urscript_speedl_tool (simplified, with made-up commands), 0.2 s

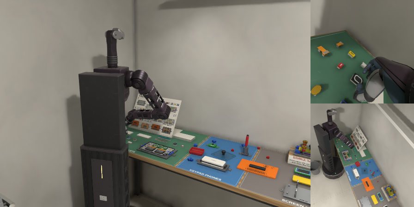R -246 741 1784, 0 100 0, -83 0 55, 17, tips 14 18 90, 14 60 92, 5 36 62, -9 34 55, -18 33 50. Base. Camera 754, 0 27 96, 100 -1 0

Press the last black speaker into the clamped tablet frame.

speedl(in_tool([0.002, 0.005, 0.015, 0.00, 0.00, -0.04]), a=5)
rq_move(200)
set_thumb([0.000, 0.000, 0.000])
set_index([0.000, 0.000, 0.000])
set_middle([0.000, 0.000, 0.000])
set_ring([0.000, 0.000, 0.000])
set_little([0.000, 0.000, 0.000])
set_base([0.000, 0.000, 0.00])
